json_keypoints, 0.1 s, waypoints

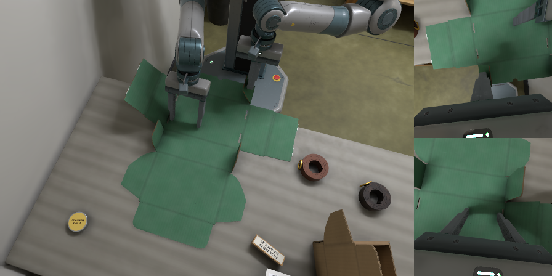R 577 -103 818, 35 0 -94, 1 -100 0, 84. L 412 77 869, 21 0 -98, 1 -100 0, 0. Base. Camera 962 92 1686, -36 -11 -92, -29 96 0
{"right": {"points": [534.6, -103.6, 930.6, 576.2, -51.4, 818.1, 576.9, -155.4, 818.1]}, "left": {"points": [387.2, 76.5, 986.2, 412.3, 67.0, 868.8, 412.2, 87.0, 868.9]}, "base": [0.0, 0.0, 0.000]}

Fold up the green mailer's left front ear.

{"right": {"points": [533.8, -103.8, 920.1, 574.7, -51.8, 807.2, 575.1, -156.2, 807.5]}, "left": {"points": [385.1, 47.3, 954.1, 412.0, 36.6, 837.2, 411.9, 56.8, 837.0]}, "base": [0.4, -0.5, 0.000]}
